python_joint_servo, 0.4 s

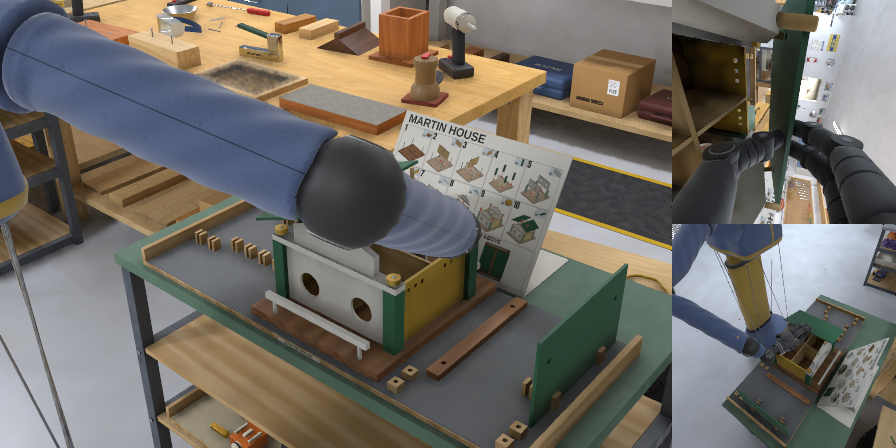R joints 57 66 -92 90 2 55 52, 737 -308 261, 16 98 -11, -6 12 99, 0, tips 0 -10 175, 15 11 178, -15 12 178. Torso joints 873. Base. Camera -241 -1312 968, 58 65 -49, 73 -68 -3
arm.servo_j([1.001, 1.157, -1.611, 1.568, 0.028, 0.960, 0.914])
arm.gripper.move(0.000)
arm.move_thumb(0.000, -0.010, 0.175)
arm.move_index(0.015, 0.011, 0.178)
arm.move_middle(-0.015, 0.012, 0.178)
torso.move(0.873)
base.move(0.000, 0.000, 0.000)

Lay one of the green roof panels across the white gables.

arm.servo_j([0.985, 1.148, -1.608, 1.549, 0.036, 0.973, 0.914])
arm.move_thumb(0.000, 0.012, 0.164)
arm.move_index(0.015, -0.015, 0.163)
arm.move_middle(-0.015, -0.015, 0.163)
